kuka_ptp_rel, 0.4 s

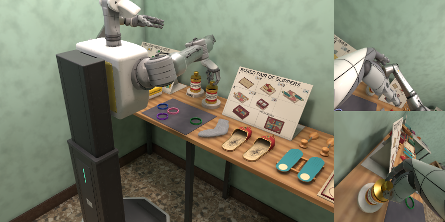R joints 92 4 -92 20 -103 103 -57, 732 -30 158, -1 0 -100, -4 -100 0, 24, tips 15 32 134, 26 72 136, 6 72 135, -11 47 60. L joints 28 57 20 127 -99 68 -82, 507 214 514, 25 -96 -16, -95 -27 13, 104, tips 9 10 133, 25 -112 135, 6 -113 135, -11 -113 131. Torso joints 747. Base. Camera -659 -992 857, 63 61 -47, 69 -72 -1

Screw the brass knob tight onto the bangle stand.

R: PTP_REL {A1 0.05, A2 0.53, A3 0.03, A4 1.05, A5 0.10, A6 0.15, A7 0.52}
R: GRIP(23.3)
R: SET_thumb({thumb_x 0.0, thumb_y -15.1, thumb_z 4.7})
R: SET_index({index_x 1.0, index_y 9.5, index_z 2.2})
R: SET_middle({middle_x 0.1, middle_y 7.5, middle_z 1.8})
